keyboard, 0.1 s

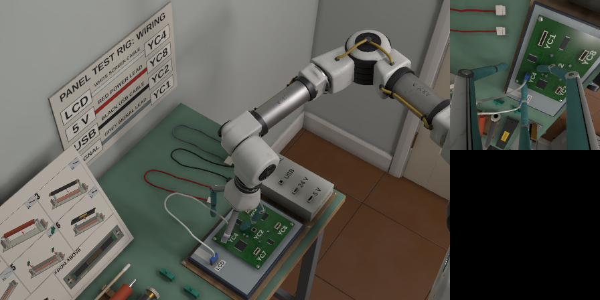R 13 1380 876, -19 98 5, 68 17 -71, 62, tips 0 -51 199, 33 19 202, -22 11 200. Base. Camera 1437, 0 78 63, 100 0 0

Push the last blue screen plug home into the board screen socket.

> a2 r3 w1 q2 l2 x9 index 0 1 1
